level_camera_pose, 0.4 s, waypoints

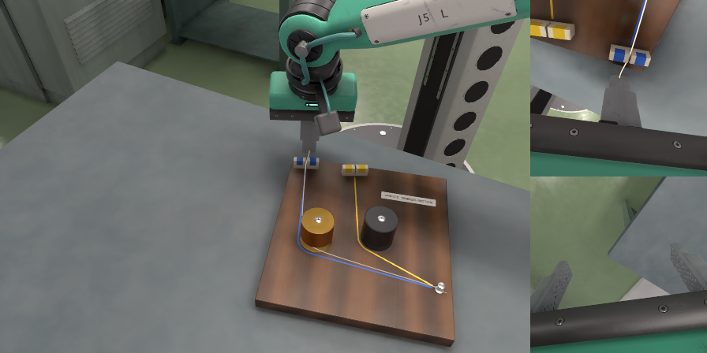R -186 247 763, 0 100 0, 29 0 -96, 110. L 55 456 493, 1 99 14, -100 0 8, 0. Camera 1340, -2 73 68, 100 2 0
R453562441500600500529500404110 L514614373501599514400500508000

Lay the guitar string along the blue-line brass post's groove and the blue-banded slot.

L513616373
